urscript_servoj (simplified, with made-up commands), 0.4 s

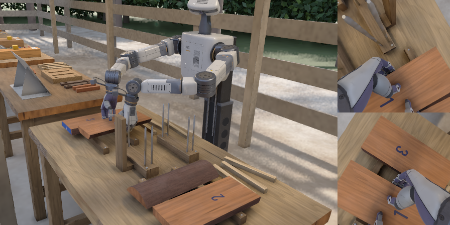R joints 77 10 -84 59 -107 74 -37, 686 23 91, 19 69 -70, 8 -72 -69, 26, tips 16 28 124, 21 70 126, 4 69 126, -13 68 122, -28 67 109. L joints 75 28 -81 71 -107 74 -40, 683 114 91, 23 -67 -70, -4 -73 69, 28, tips 16 -27 124, 21 -70 126, 4 -69 125, -13 -68 122, -28 -67 109. Torso joints 758. Base. Camera 1311 1348 688, -56 -75 -35, -81 59 3
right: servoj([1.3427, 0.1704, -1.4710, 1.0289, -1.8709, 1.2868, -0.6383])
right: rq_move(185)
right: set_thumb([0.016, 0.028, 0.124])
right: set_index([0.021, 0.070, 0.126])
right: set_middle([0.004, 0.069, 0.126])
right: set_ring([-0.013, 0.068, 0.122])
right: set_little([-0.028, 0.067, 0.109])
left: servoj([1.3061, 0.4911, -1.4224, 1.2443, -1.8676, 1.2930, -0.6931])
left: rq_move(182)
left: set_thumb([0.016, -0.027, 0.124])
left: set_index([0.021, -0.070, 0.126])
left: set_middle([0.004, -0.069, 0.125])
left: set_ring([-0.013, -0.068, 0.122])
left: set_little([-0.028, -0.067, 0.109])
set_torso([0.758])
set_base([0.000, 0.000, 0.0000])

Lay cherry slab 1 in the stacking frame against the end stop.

right: servoj([1.4552, 0.3754, -1.4150, 1.4158, -1.8114, 1.4679, -0.4626])
right: rq_move(225)
right: set_thumb([0.015, 0.044, 0.119])
right: set_index([0.020, 0.057, 0.123])
right: set_middle([0.004, 0.062, 0.123])
right: set_ring([-0.012, 0.064, 0.121])
right: set_little([-0.027, 0.064, 0.109])
left: servoj([1.4296, 0.5181, -1.3781, 1.4966, -1.8104, 1.4761, -0.5081])
left: rq_move(221)
left: set_thumb([0.017, -0.043, 0.119])
left: set_index([0.020, -0.056, 0.122])
left: set_middle([0.004, -0.063, 0.123])
left: set_ring([-0.012, -0.062, 0.120])
left: set_little([-0.028, -0.065, 0.109])
